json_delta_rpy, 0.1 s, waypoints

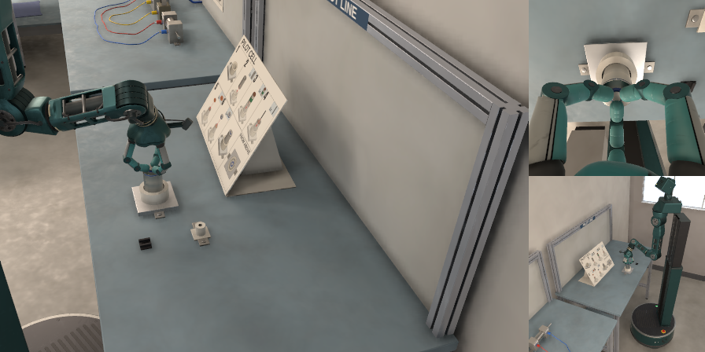R 315 -139 92, 0 0 -100, -84 -54 0, 10, tips 0 -14 136, 12 7 137, -12 7 137. Base. Camera -298 -1124 887, 58 57 -58, 72 -69 4

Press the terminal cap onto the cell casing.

{"arm": {"position": {"x": 0.2, "y": 0.0, "z": -9.3}, "rotation": {"roll": 0.0, "pitch": -0.1, "yaw": 0.8}, "grip": 0.00, "thumb": {"thumb_x": 0.0, "thumb_y": 3.1, "thumb_z": -1.9}, "index": {"index_x": -4.5, "index_y": -2.5, "index_z": -3.2}, "middle": {"middle_x": 5.1, "middle_y": -3.0, "middle_z": -3.4}}}
